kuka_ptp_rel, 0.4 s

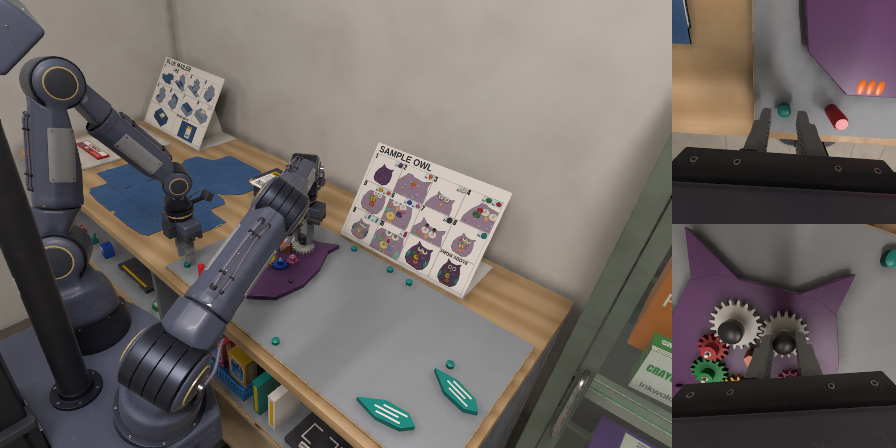R joints -20 70 14 45 -32 77 16, 611 41 58, 2 0 -100, 34 -94 1, 25. L joints -26 18 -25 128 -21 38 18, 341 208 48, 1 0 -100, 0 -100 0, 29. Torso joints 507. Base. Camera -141 -694 799, 65 53 -55, 67 -74 7

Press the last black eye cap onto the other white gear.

R: PTP_REL {A1 0.01, A2 0.00, A3 -0.01, A4 0.10, A5 -0.01, A6 -0.10, A7 0.04}
R: GRIP(0.0)
L: PTP_REL {A1 -0.78, A2 3.38, A3 -2.19, A4 0.61, A5 1.38, A6 -3.59, A7 -0.76}
